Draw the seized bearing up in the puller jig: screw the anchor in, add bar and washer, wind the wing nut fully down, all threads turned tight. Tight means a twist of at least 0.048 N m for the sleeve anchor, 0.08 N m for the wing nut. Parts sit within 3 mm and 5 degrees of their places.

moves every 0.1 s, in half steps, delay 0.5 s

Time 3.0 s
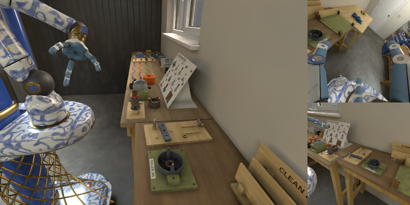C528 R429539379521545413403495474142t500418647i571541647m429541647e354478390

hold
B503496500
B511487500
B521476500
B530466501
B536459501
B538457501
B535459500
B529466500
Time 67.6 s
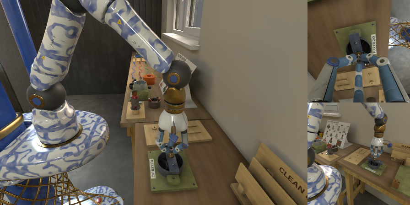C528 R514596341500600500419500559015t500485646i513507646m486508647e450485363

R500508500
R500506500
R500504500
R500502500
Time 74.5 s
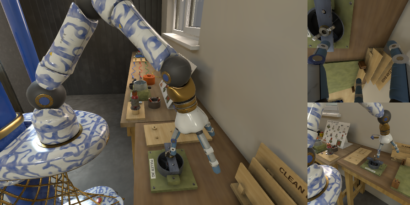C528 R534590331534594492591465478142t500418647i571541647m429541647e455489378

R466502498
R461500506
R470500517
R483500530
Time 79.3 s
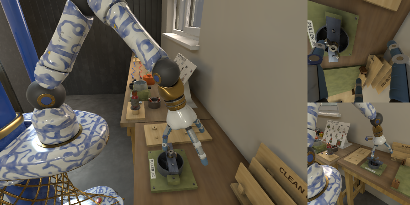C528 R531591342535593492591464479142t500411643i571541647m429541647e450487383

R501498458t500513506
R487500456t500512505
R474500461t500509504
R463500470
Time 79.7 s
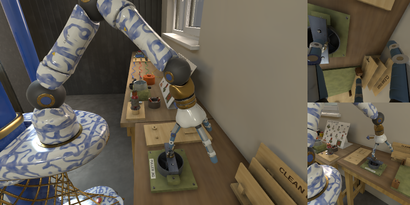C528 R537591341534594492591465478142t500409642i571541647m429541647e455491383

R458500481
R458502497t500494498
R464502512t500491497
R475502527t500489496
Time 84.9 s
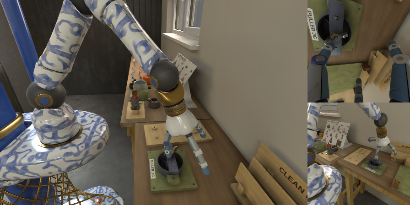C528 R527591334535593492591464478142t500424649i571541647m429541647e449485378

R541498509t500505502
R535498490t500508504
R527498477t500510505
R514498465t500513506
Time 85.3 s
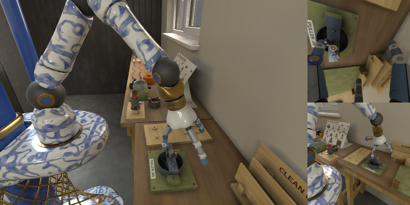C528 R531591341535593492591464480142t500409642i571541647m429541647e450487383

R501498458t500513506
R487500456t500512505
R474500461t500509504
R463500470
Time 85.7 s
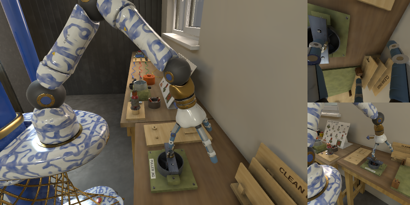C528 R537591341534594492591465478142t500409642i571541647m429541647e455490383

R458500481t500498500
R460502498t500494498
R466502514t500491497
R475502527t500489496
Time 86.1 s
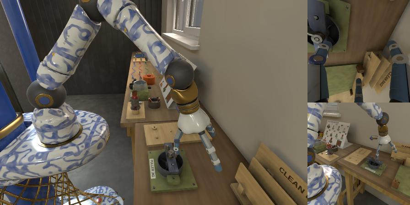C528 R535591333535594492591465477142t500425649i571541647m429541647e456490379

R488500537t500487495
R503500543t500488495e495504528
R518500542t500490495
R530500537t500493497
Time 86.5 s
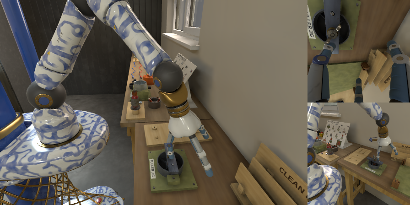C528 R528591332535593492591464478142t500428650i571541647m429541647e450486377

R535498526
R535500514t500502501
R530500503t500506503
R521500492t500509504
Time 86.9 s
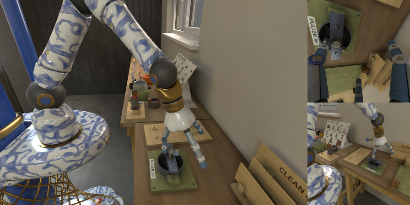C528 R528591339535593492591464479142t500415645i571541647m429541647e449486381

R515498488t500511505
R511498489t500512505
R507500491t500512505
Rt500511505
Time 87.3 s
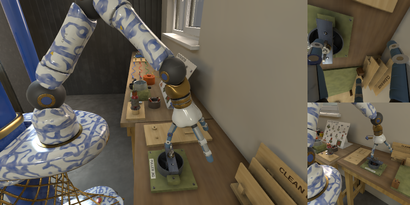C528 R534591342534594492591465479142t500408642i571541647m429541647e453489384

R502498496
Rt500506502
Rt500504501
R500500496t500503501
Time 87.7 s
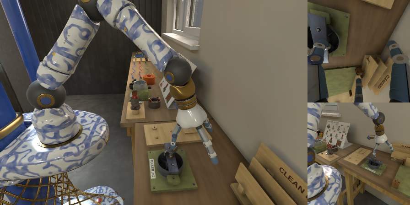C528 R537591341534594492591465478142t500416645i571541647m429541647e455490383

R501500492
R503500490t500501500
R503500490
R501500490t500500499
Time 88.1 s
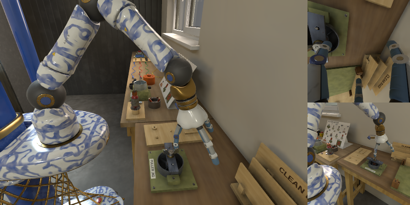C528 R537591340535594492591465478142t500421648i571541647m429541647e455490383

R499498490
R499498490t500501500
R497498488t500500501
R497498488
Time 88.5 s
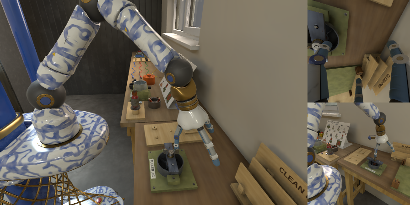C528 R537591339535594492591465478142t500420647i571541647m429541647e455490382

R497498488t500499500
R497500490
R495500487
Rt500499499
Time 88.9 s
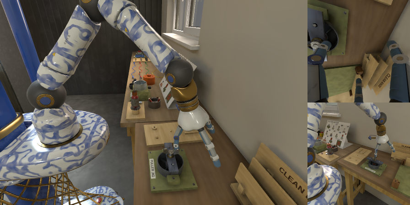C528 R537591338535593492591464477142t500419647i571541647m429541647e456490382

R500500500500500500500t500498499
R500500502500498500500
hold
hold
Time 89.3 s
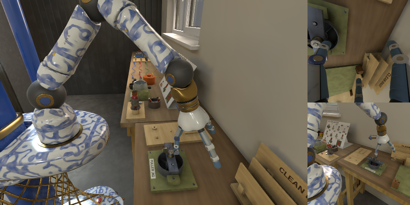C528 R537591338535593492590464476142t500419647i571541647m429541647e456490381

hold
hold
hold
hold
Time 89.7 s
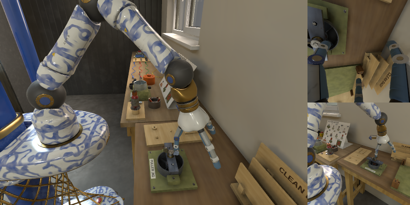C528 R537591337535593493590464476142t500419647i571541647m429541647e456490381

R497484510498498502500
R490466517
R470444517
R449434509
R423440504
R409458500
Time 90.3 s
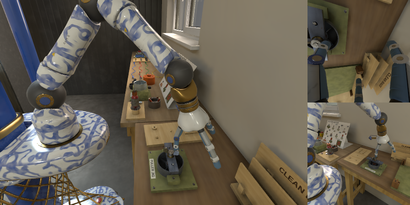C528 R537590338535594492591465477142t500418647i571541647m429541647e455490382

R417478501e416466475
R439490501
R470496503
R488498501
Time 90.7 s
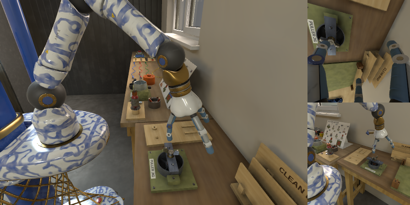C528 R527578341535593492591464478142t500418646i571541647m429541647e441482381

hold
hold
hold
hold
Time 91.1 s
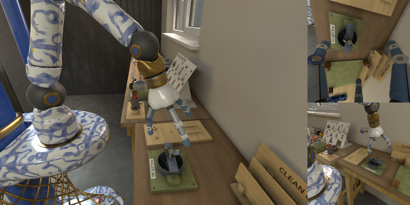C528 R514574341536593492590464478142t500418646i571541647m429541647e426476376

hold
hold
hold
hold
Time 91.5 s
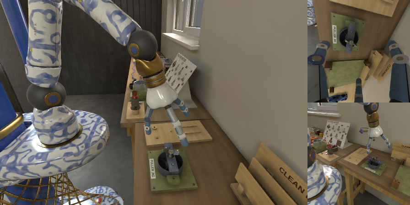C528 R514574341535593492591464478142t500418646i571541647m429541647e426476376

hold
hold
hold
hold
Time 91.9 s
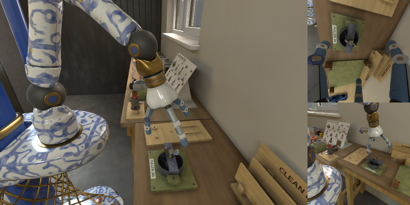C528 R514574341535593492591464478142t500418646i571541647m429541647e426476376

done
